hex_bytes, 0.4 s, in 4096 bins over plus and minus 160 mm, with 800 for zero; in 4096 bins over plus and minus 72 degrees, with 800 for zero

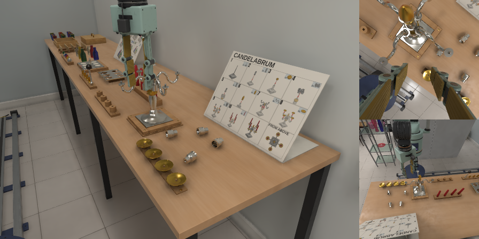R -143 284 863, -1 100 1, 86 1 -50, 60. Base. Camera 507, -1 45 89, 100 2 0

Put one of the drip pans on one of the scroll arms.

57B9E1C988038075798F9800800800
